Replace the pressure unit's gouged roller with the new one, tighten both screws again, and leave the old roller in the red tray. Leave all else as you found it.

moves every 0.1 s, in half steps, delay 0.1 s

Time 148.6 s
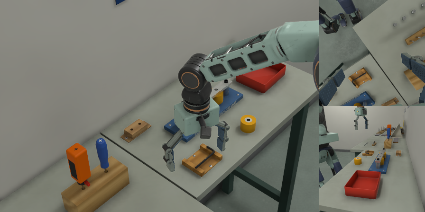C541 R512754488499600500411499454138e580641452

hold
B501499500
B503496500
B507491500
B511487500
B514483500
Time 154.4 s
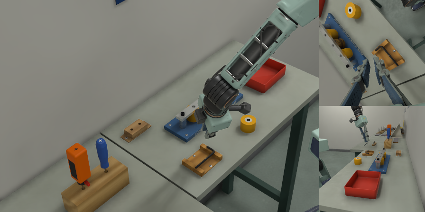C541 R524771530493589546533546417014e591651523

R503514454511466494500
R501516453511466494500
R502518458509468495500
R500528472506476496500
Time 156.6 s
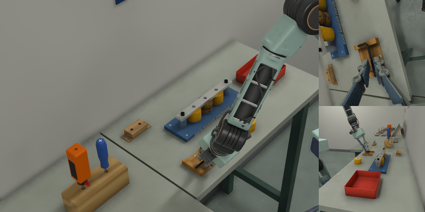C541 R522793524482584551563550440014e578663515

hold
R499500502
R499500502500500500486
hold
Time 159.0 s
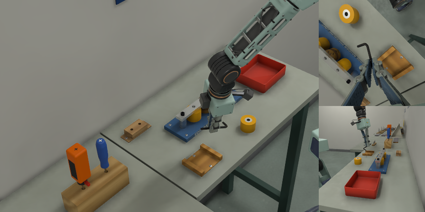C541 R529777545494597523522524406005e597649536

R515472543480530503500
R515474543477530504500
R514476545478530506500
R514480546479530509500
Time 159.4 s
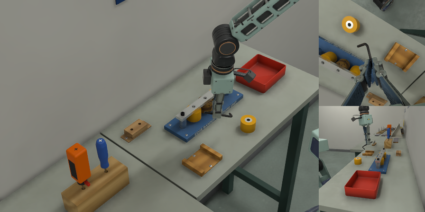C541 R532771554495600508499508400005e605646543

R514490546480528512500
R516496547480528513500
R516498547481528514500
R516500547483528515500
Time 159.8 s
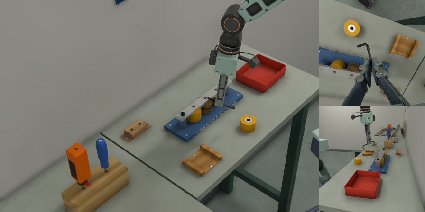C541 R535768565487599494477491403005e612645549

R514500546483528517500
R513500548481528516500
R515500549481528516500
R515500549481528516500
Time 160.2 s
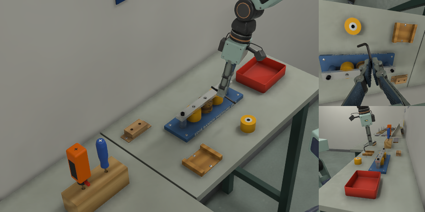C541 R538767576473595485459475412005e618645555

R513498548481528516500
R513498548481528516500
R514498551483528517500
R514498551483528517500
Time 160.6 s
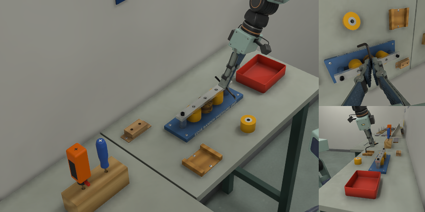C541 R541767586458588479446457428005e624647562

R513498548481528516500
R512498550480530518500
R515500549483528517500
R515500549483528517500
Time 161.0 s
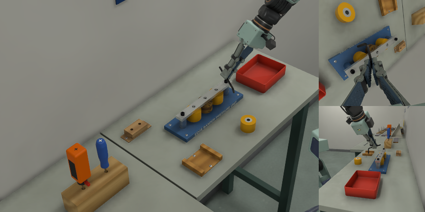C541 R544767597443579478438441448005e631650571

R514498551481528516500
R514498551481528516500
R514498551483530517500
R516498547483528517500
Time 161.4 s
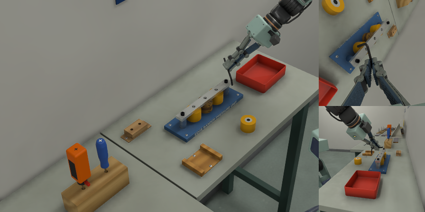C541 R548767609429568481438428471005e639655578

R514502545481528516500
R511506541483528517500
R508514529483528515500
R505520515483526515500
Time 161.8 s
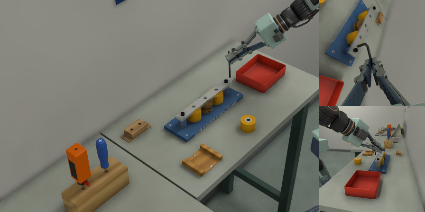C541 R550767618418557489443418495005e647661585

R500518506487520510500
R501514503493512506500
R499506497497504503500
hold
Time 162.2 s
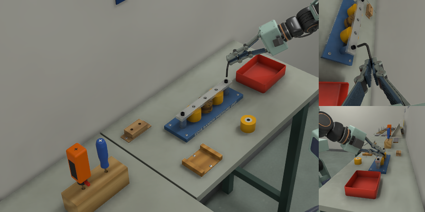C541 R551771620413549497450414511005e653666590

R500500500
hold
hold
R500504500
R500508500
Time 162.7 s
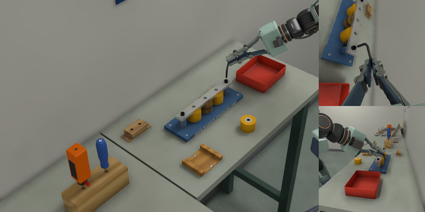C541 R551772620413549497451414511005e653667590

R499512502
R497514501498498499500
R498514499
R500510500
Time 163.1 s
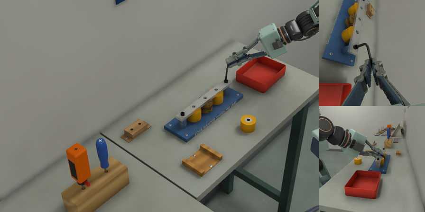C541 R551774620413549495451414511005e653669592

R500506500
hold
R500502500
hold
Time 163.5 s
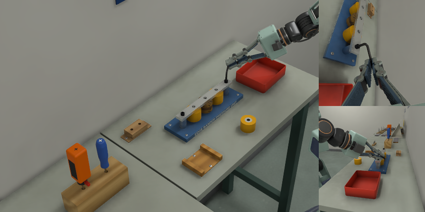C541 R551775620413549495450414511005e653670593

hold
hold
R497500501500496500500
R495502502502490501500
R490502503502482501500
